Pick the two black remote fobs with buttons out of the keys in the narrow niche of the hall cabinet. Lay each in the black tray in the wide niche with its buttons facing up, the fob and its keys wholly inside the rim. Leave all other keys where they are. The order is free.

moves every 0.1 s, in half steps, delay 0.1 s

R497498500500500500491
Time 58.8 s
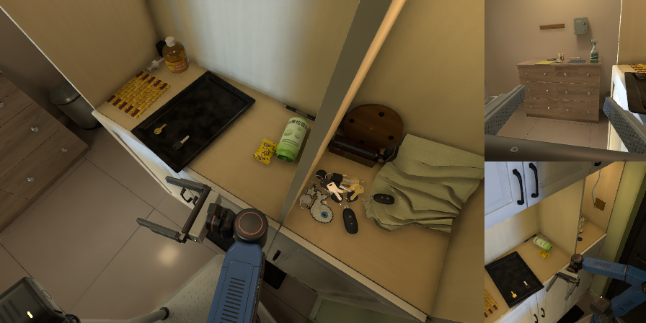C562 R431652300406507533533520592128

R511492487498508497500
R534482468494518492480
R556474452492526489500
R572474445491530487470
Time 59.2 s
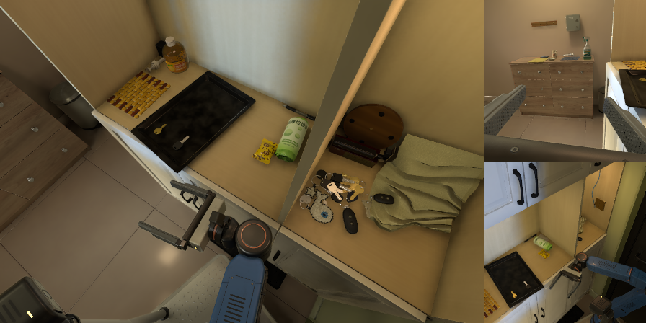C562 R437650295409511541542522588111

R574478449489530488500
R573484457489528488500
R569486462490524490490
R566486465491522491500
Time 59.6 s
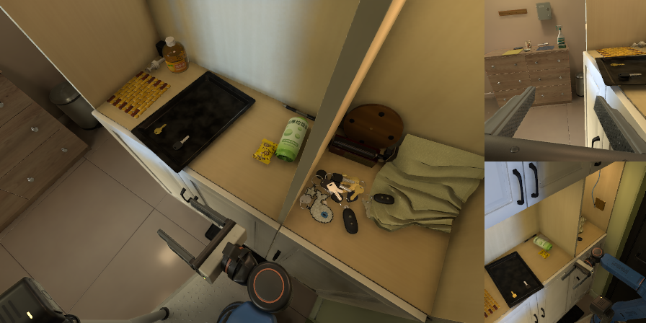C562 R453646285421522557561523575087

R565490467491522491500
R564490468491522491489
R565490470491520491500
R566490469491520491500
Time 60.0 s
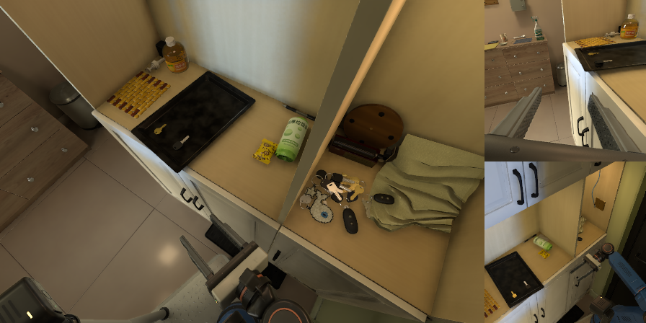C562 R468644277433529568574524563075

R568490468491520491489
R569490469491522491500
R573490471491522491500
R582488470490524490489
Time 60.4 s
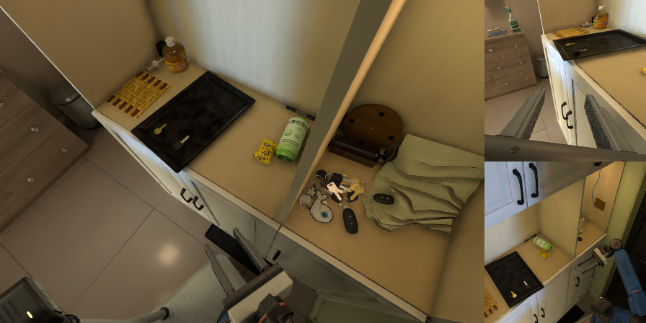C562 R483642270447537576585523548064

R594488469489528488500
R602488470489530488497
R607486474489530488500
R612486480489530488500
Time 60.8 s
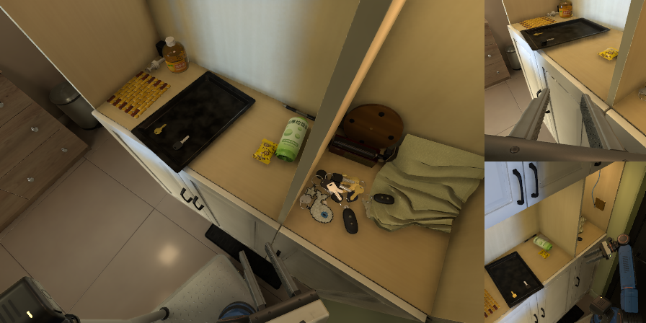C562 R504640264467547582594518528050

R614486486489530488500
R615486491491530487500
R616486492491530487500
R614484494491532487500
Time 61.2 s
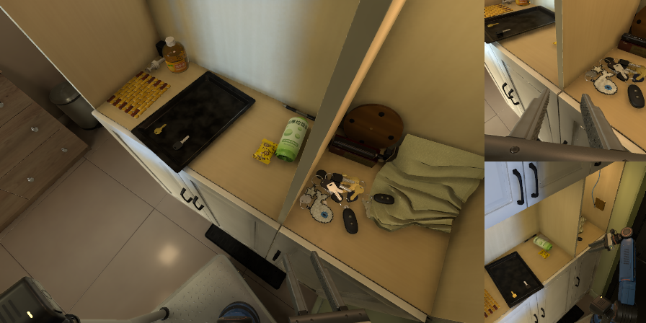C562 R528637261489555583599511505050

R617484494491532487500
R608484495492530489500
R595486495495526489500
R566488496496520491500
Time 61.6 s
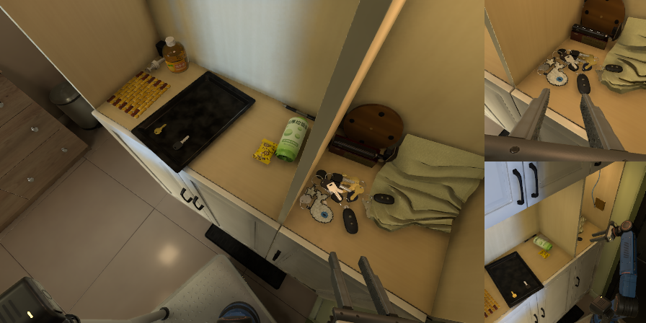C562 R552635260511561579599503483050

R532492499
R507496500
hold
hold
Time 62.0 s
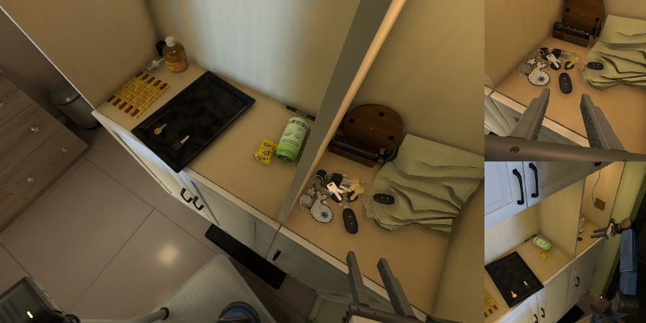C562 R559634259518562577597500477050

hold
hold
R496494501
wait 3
R505514531497490500497
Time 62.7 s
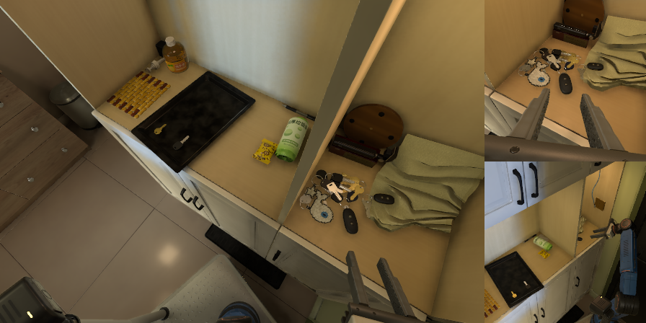C562 R558634259518562577597500477050

R514532564494480499500
R523546582493474500500
R522548585493474500500
R518548576494478502500
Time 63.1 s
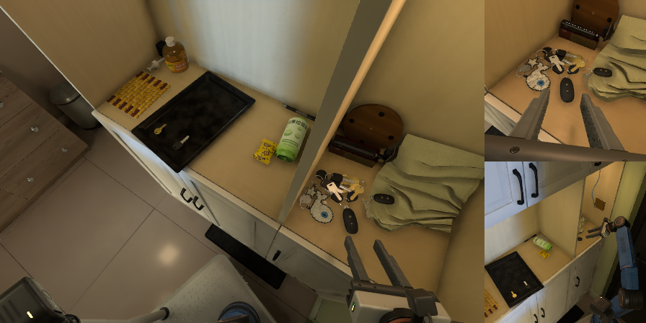C562 R561641271509565576599499489050

R510542557498486501500
R504522532500494500500
R500504510
hold
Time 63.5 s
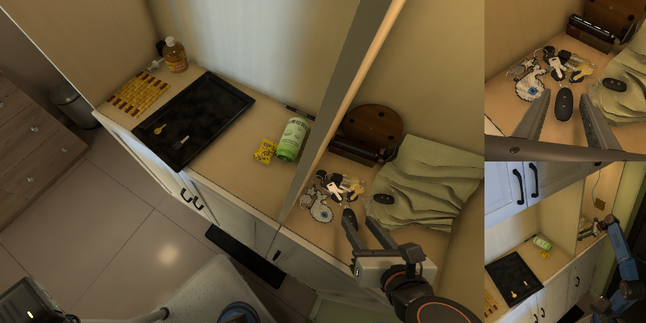C562 R565650283500567574600500500047

hold
R499516508
R497534517500500500497
R499536518
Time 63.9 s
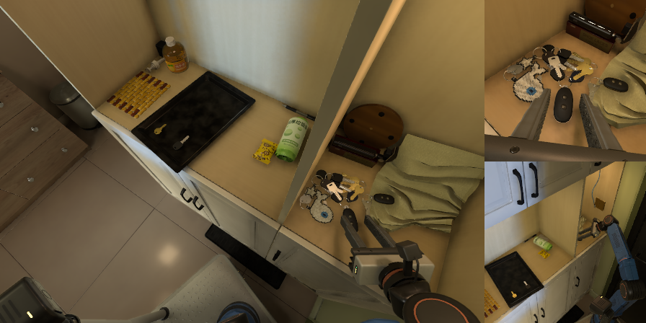C562 R565653285500567574600500500047

R497526512
R498514507
hold
hold
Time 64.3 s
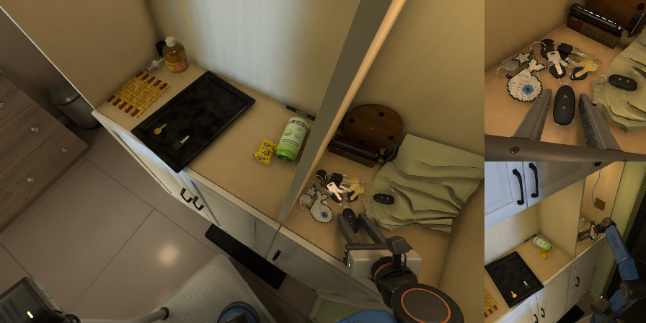C562 R565658287500567574600500500044

R497496500502500499493
hold
R497496500500500500493
hold
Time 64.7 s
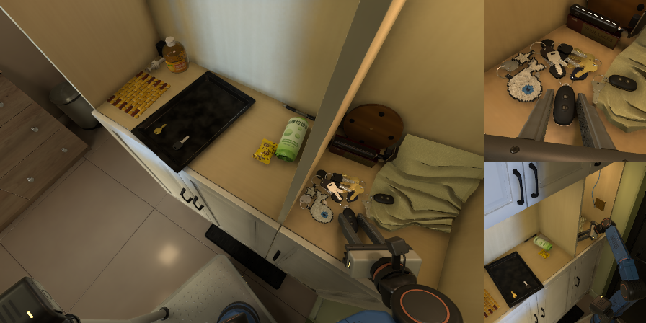C562 R565658287500566575600500500033

R497496500500500500493
hold
hold
hold
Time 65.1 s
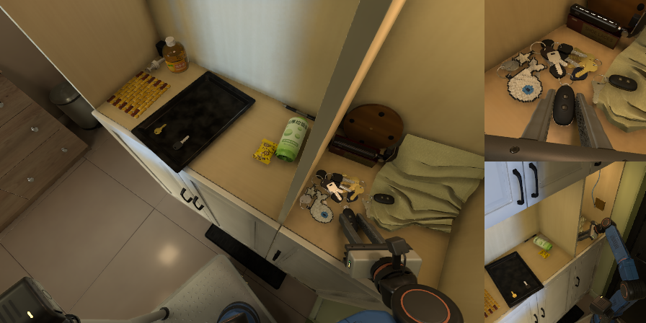C562 R565658287500567575600500500033

R502494493500506500500
R504492485500514500500
R505492479500518500500
R505494479499516498500
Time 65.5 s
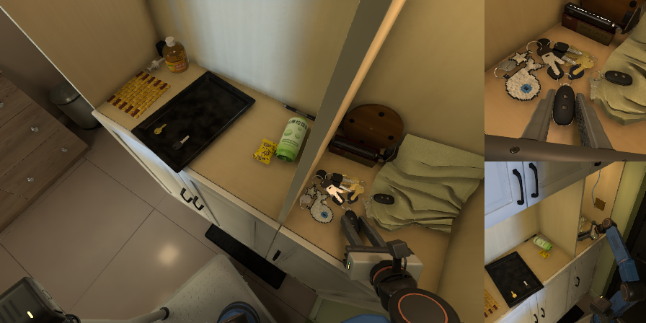C562 R566657285504567575600500494033

R505496476499514498500
R506496474500512500500
R508494470500512500500
R506488468499514498500
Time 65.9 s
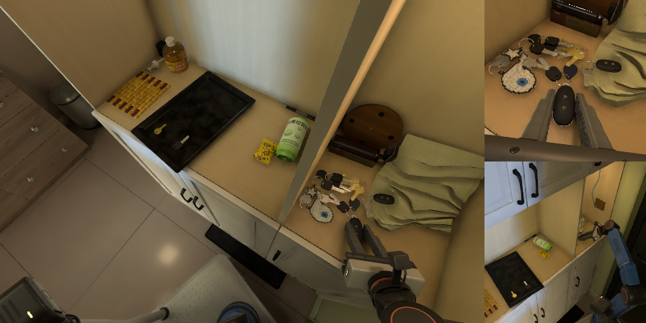C562 R567657280512567574599500484033

R503468470499512498500
R501446474500510500500
R495428476500508500500
R487420479500506500500
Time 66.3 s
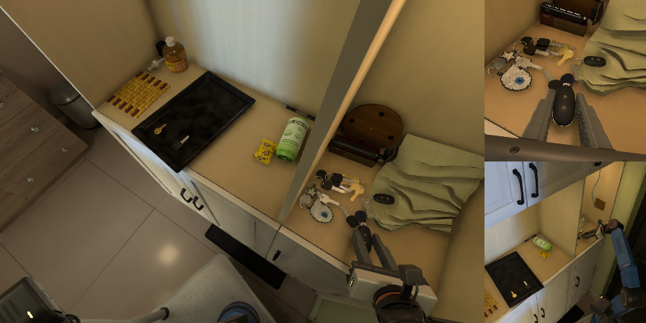C562 R568647273519567572597500475033

R483422480500506500500
R484434482
R489460488502502499500
hold
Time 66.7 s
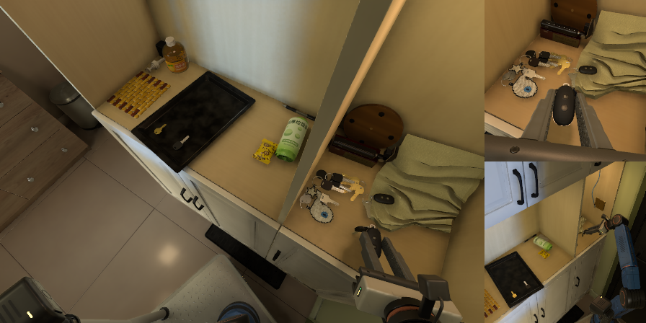C562 R566635269521567571596500472033

hold
hold
R497496500
hold
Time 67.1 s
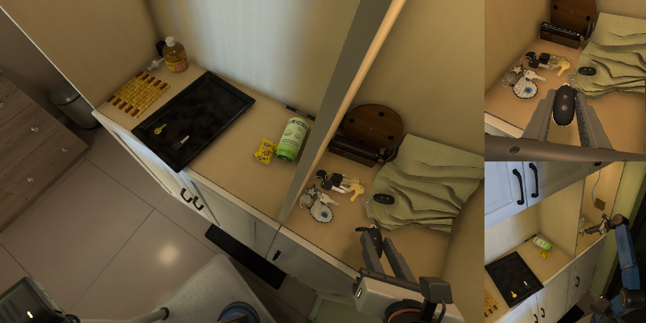C562 R566634269521567572596500472033

hold
hold
hold
hold
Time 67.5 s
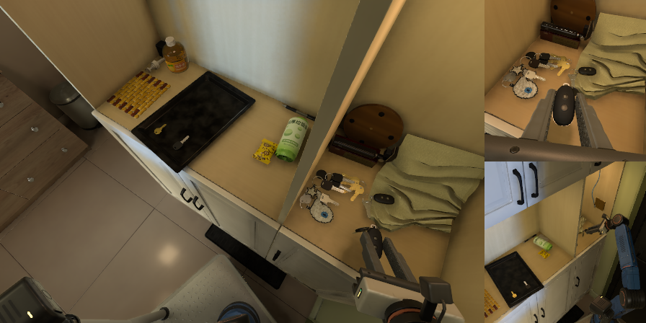C562 R566634269521567572596500472033

hold
hold
hold
hold
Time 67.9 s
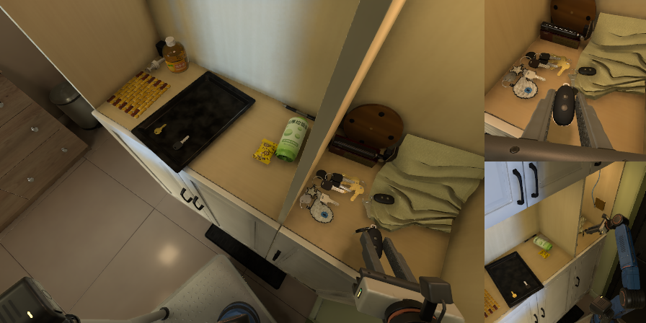C562 R566634269521567572596500472033

R460482492498496501500
R422468485498494501500
R399466480498492501500
R393476479495490504500
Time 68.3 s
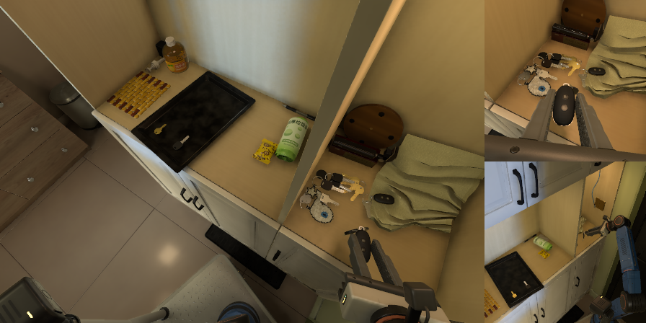C562 R555630267519567572597500474033

R387482481495490504500
R386484486494490502500
R385484495494488502500
R389486504495488504500
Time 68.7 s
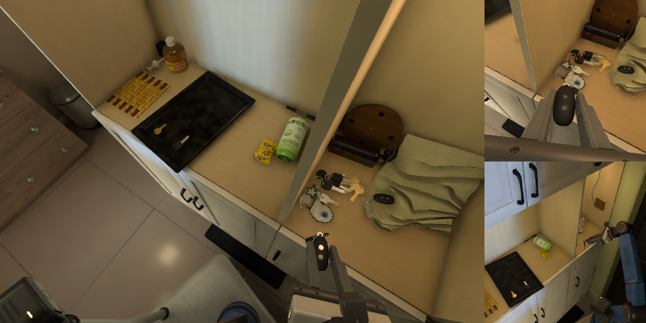C562 R531627264513570570598501481033

R408490510497490502500
R430492516497490502500
R441492521500490503500
R446494524500492503500
